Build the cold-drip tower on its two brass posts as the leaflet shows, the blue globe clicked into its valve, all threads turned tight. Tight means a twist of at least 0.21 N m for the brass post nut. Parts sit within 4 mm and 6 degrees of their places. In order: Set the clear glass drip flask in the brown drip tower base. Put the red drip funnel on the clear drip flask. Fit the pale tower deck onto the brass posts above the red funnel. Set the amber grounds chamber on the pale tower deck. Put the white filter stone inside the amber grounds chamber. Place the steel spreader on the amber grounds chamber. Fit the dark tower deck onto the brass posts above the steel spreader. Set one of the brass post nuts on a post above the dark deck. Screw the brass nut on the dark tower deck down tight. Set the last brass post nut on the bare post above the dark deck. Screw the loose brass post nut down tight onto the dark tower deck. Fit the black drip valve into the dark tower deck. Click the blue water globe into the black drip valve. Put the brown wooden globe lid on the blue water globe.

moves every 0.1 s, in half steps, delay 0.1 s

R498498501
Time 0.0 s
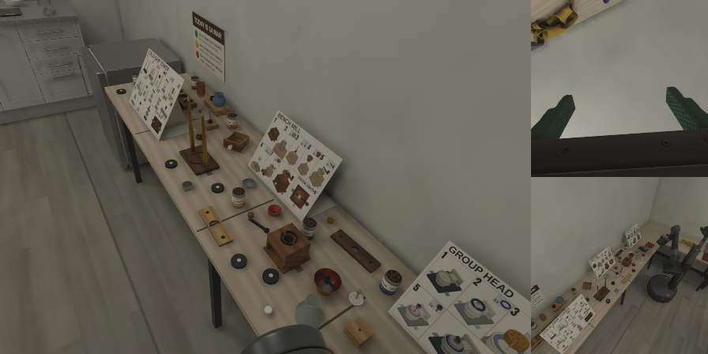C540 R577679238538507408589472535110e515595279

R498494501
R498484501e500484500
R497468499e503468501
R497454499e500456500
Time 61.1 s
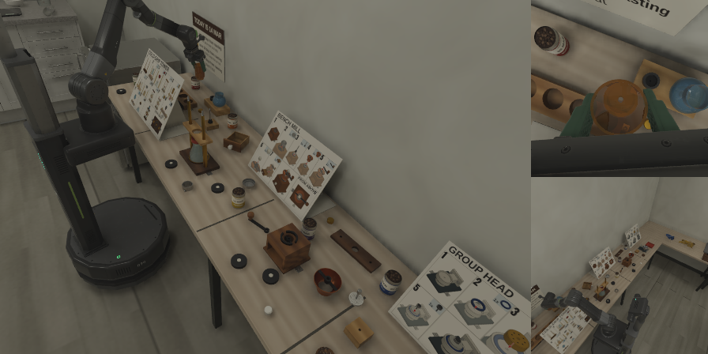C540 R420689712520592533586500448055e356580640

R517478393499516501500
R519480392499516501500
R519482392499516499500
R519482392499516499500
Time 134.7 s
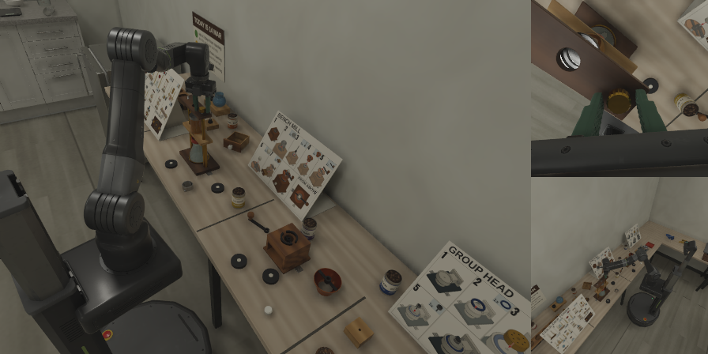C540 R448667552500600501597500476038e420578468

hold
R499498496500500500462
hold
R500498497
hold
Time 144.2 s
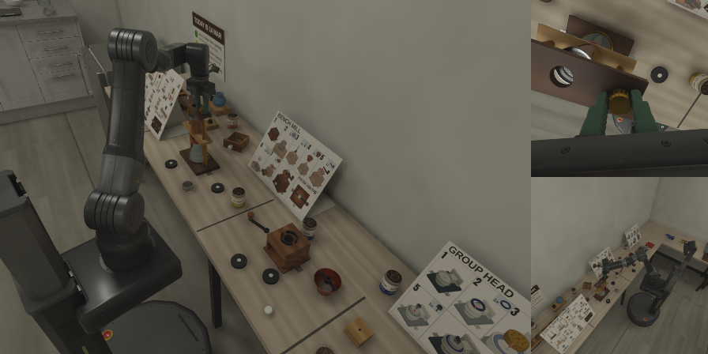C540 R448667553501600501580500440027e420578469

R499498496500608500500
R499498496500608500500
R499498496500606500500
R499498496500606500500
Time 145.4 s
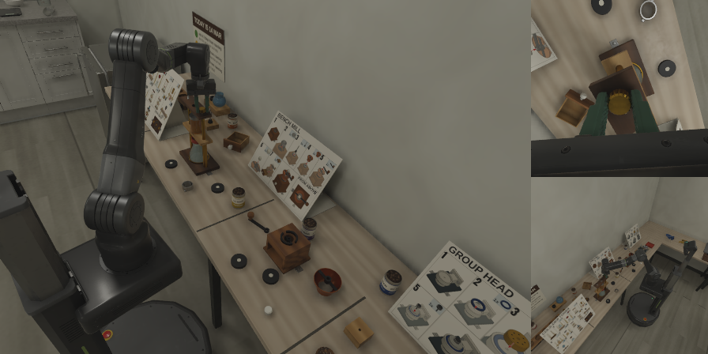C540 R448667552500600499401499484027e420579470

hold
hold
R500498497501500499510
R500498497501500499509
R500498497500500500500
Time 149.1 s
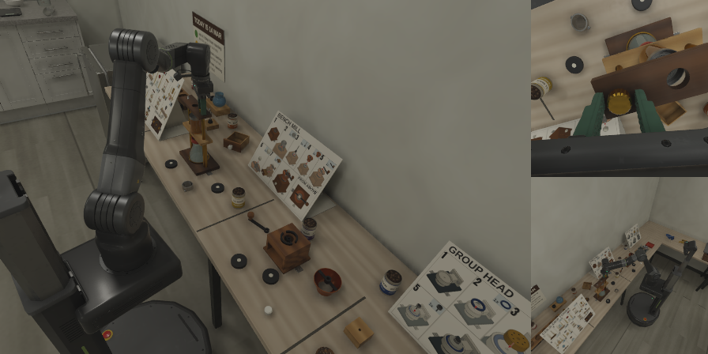C540 R448667553499600500464500593036e420579469

R499498496500392500500
R502498496501418499500
R500498497500460500500
hold
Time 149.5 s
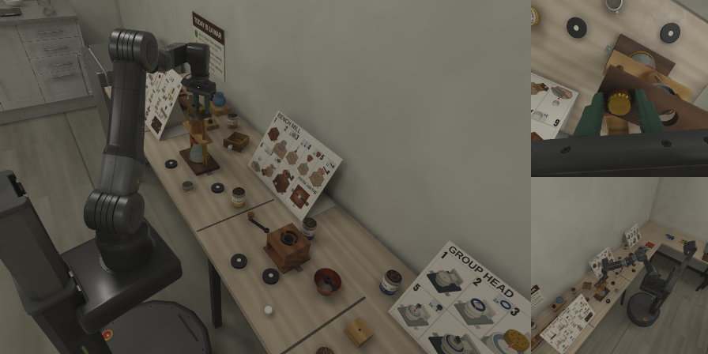C540 R448667552500600499407500537036e420579469

hold
R500498497503500500464
hold
R500498497500500500500
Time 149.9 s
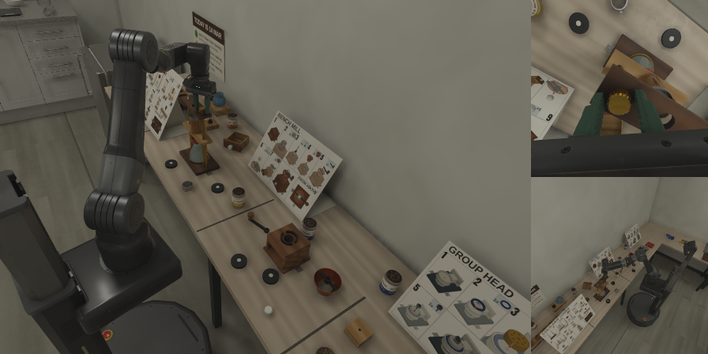C540 R448667553500600499406500533036e420579469

R500498497
hold
hold
R499498496500524500500
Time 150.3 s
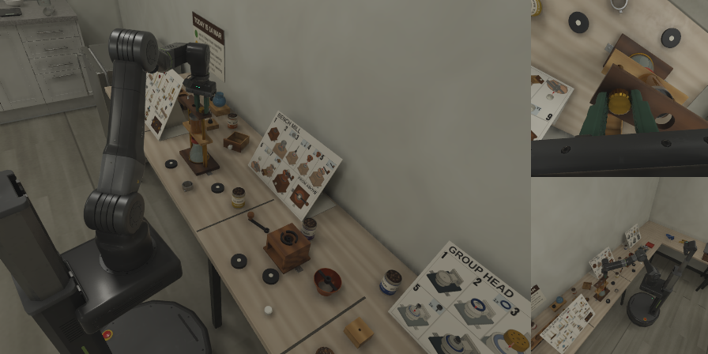C540 R448667553500600499406500533027e420579470

R499498496500566500500
R499498496500596500500
R500498497500604500500
R500498497500606500500
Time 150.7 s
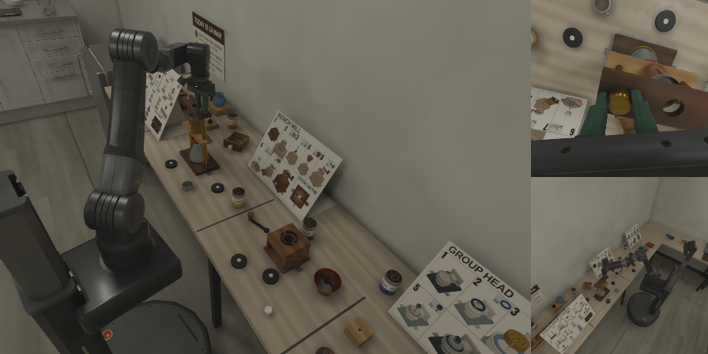C540 R448667553500600500420500560027e420579469

R500498497500606500500
R500498497500606500500
R500498497500608500500
R500498497500608500500
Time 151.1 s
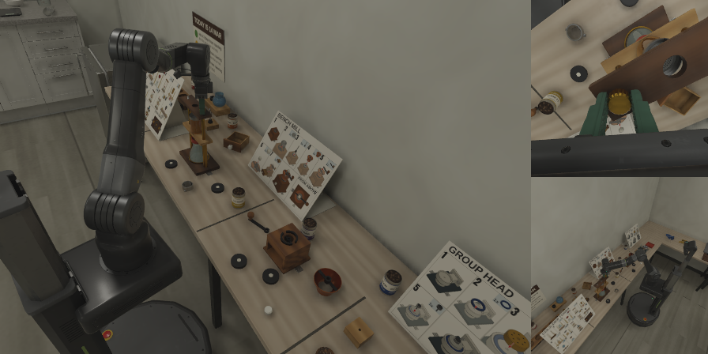C540 R448667553499600500495500600027e420579469

R500498497500606500500
R500498497500606500500
R500498497500606500500
R500498497500606500500
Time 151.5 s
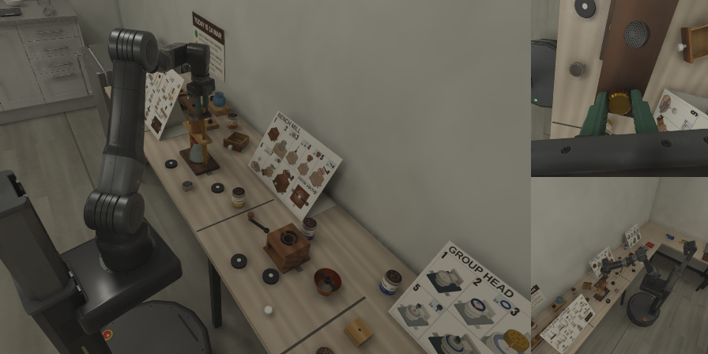C540 R448667553500600500568500574027e420578469

R500498497500608500500
R500498497500608500500
R500498497500606500500
R500498497500606500500
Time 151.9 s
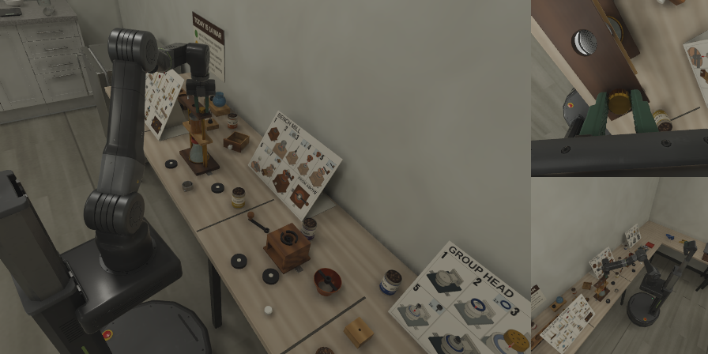C540 R448667553500600501599500514027e420578469

R500498497500606500500
R500498497500608500500
R500498497500608500500
R500498497500606500500
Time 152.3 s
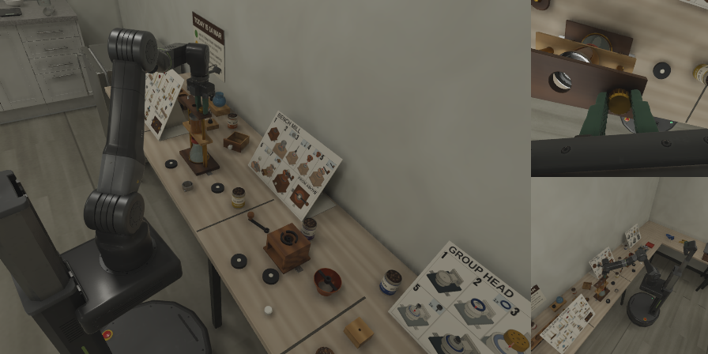C540 R448668553500600500573500432027e420578469

R500498497500606500500
R500498497500606500500
R500498497500608500500
R502498496500608500500
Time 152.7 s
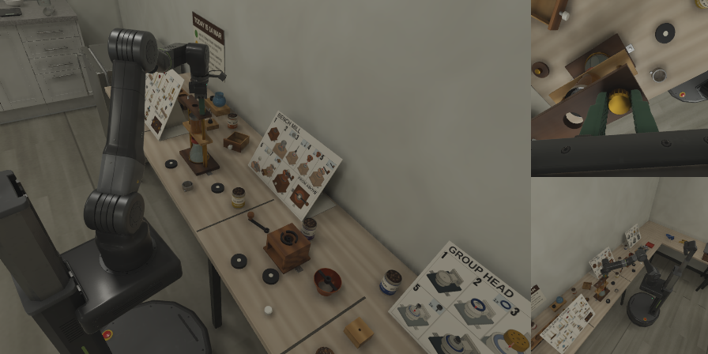C540 R448668553501600500504500400027e420579469

R502498496500606500500
R500498497500606500500
R500498497500606500500
R499498496500606500500
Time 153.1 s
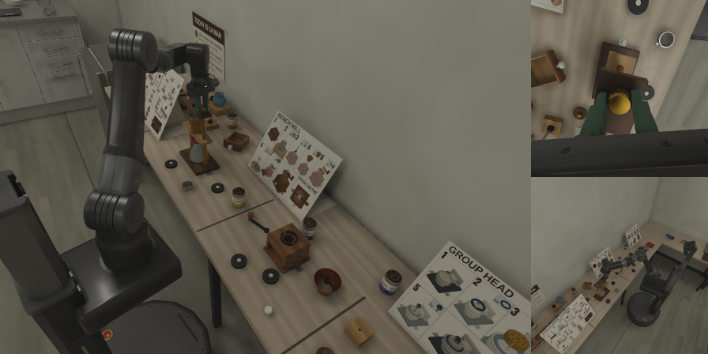C540 R448668553500600500432500427027e420579470

R499498496500608500500
R499498496500584500500
R500498497500542500500
hold
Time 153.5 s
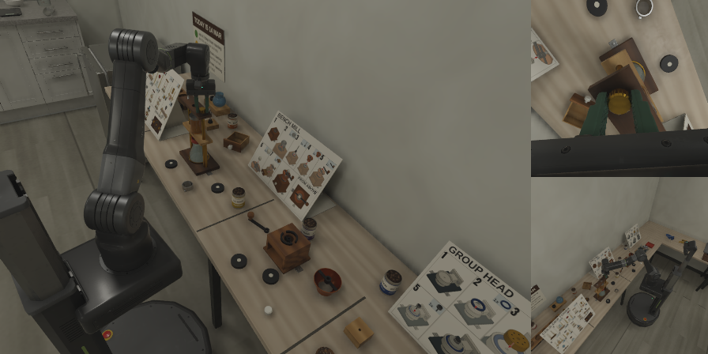C540 R448668553500600499401500485027e420579470

hold
R500498497500500500510
R500498497500500500509
hold
hold
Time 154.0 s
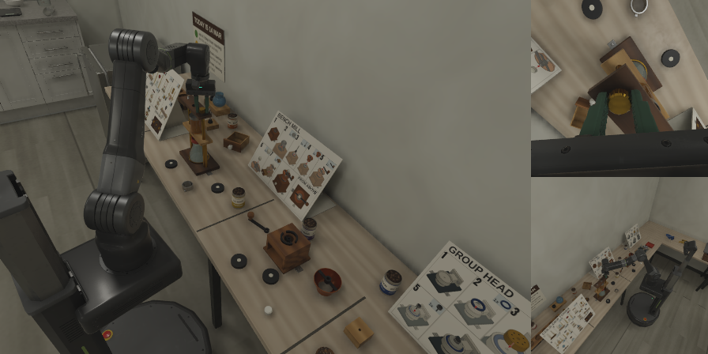C540 R448668553500600499400500496027e420579470

hold
hold
R499498496500492500500
R499498496500456500500
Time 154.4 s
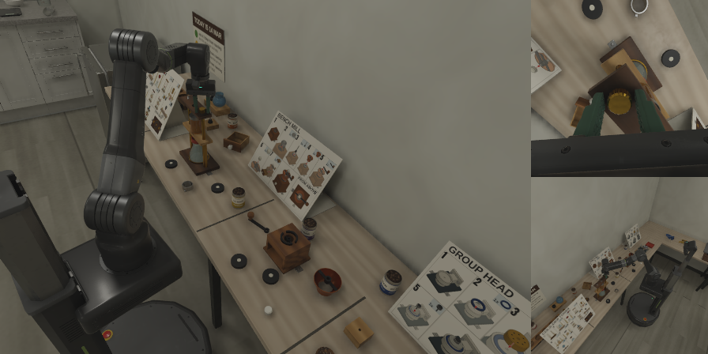C540 R448668553500600499400500495036e420579470

R500498497500416500500
R500498497500398500500
R500498497500394500500
R500498497501394501500
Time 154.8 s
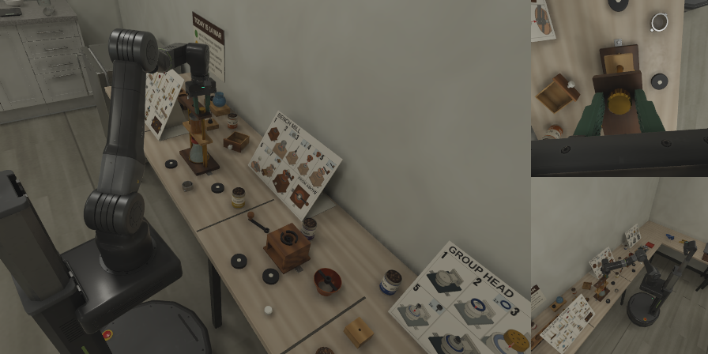C540 R448668553500600499415500447036e420579470

R502498496501394501500
R502498496500392500500
R500498497500392500500
R499498499500394500500
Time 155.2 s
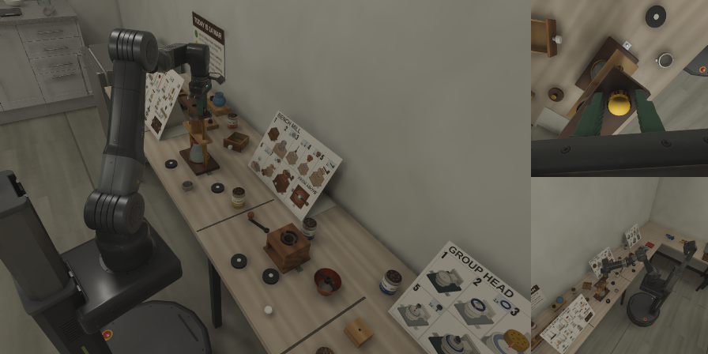C540 R448668552501600500487500401036e420579469

R500498497500394500500
R499498496500394500500
R499498496500394500500
R500498497500392500500
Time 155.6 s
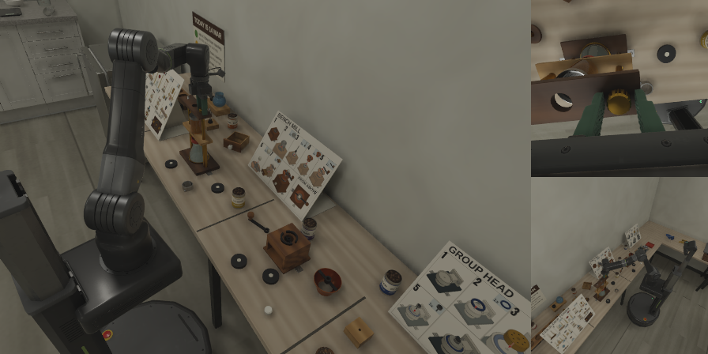C540 R448668552501600500561500421036e420579469

R500498497500392500500
R500498497500394500500
R500498497500394500500
R500498497501394501500
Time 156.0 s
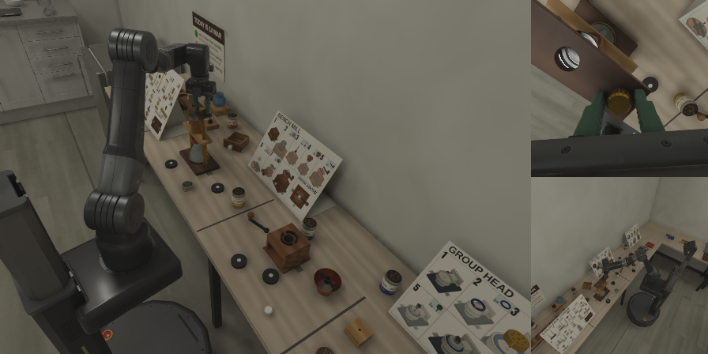C540 R448668552500600500599500487036e420578469

R500498497501394501500
R500498497500394500500
R499498499500392500500
R497498497500392500500
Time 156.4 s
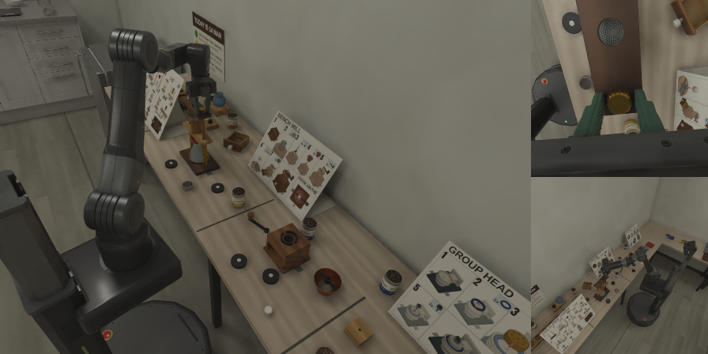C540 R448668552500600500585500553036e420578469

R499498496501394499500
R500498494501394499500
R500498497500394500500
R500498497500394500500
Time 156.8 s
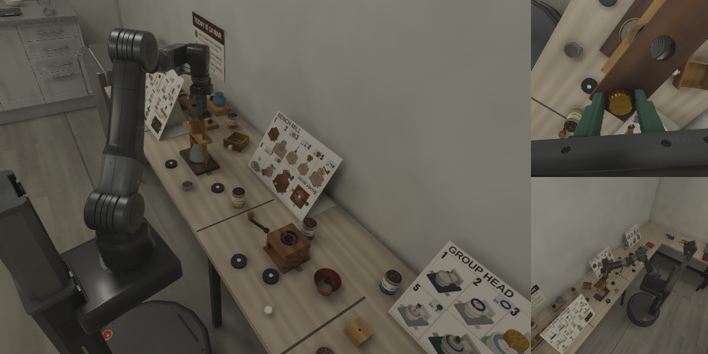C540 R448668552500600500512500599036e420578469

R500498497500392500500
R500496497500392500500
R500498497500394500500
R499498496500394500500
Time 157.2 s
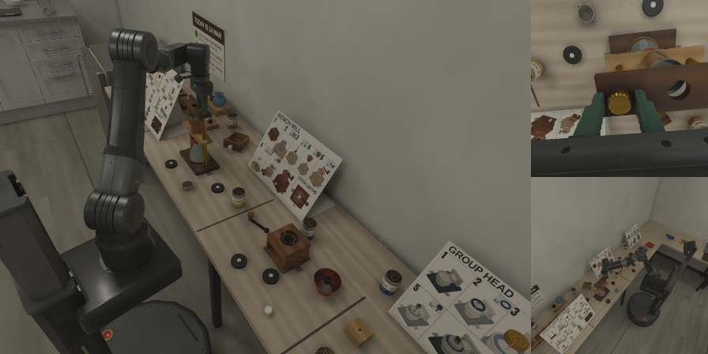C540 R448668552500600500446500584036e420579470

R499498496500400500500
R500498497501436501500
hold
hold
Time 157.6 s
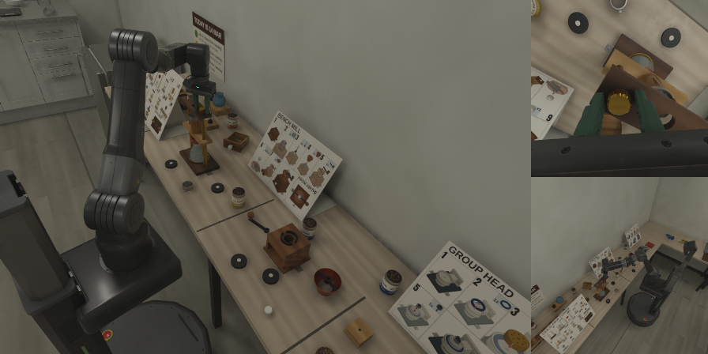C540 R448668552500600499406500534036e420579470

R500498497500500500464
hold
hold
hold
hold
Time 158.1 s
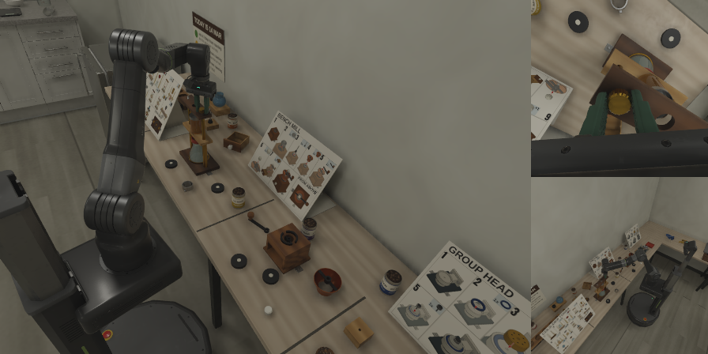C540 R448668553499600500405500532027e420579470

hold
R499498496500508500500
R499498496500544500500
R499498496500584500500
R499498496500602500500
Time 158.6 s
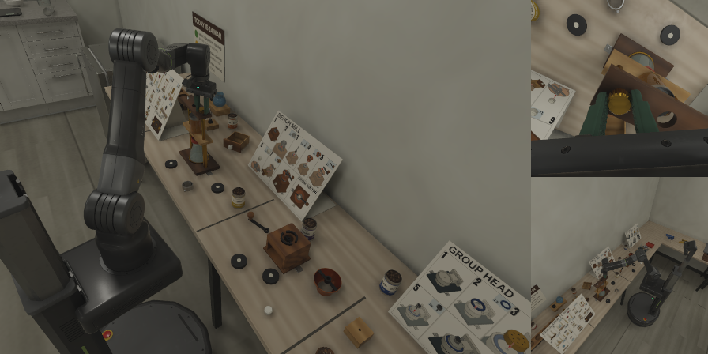C540 R448668553499600500410500544027e420579470

R499498496500606500500
R500498497500606500500
R500498497500606500500
R500498497500606500500
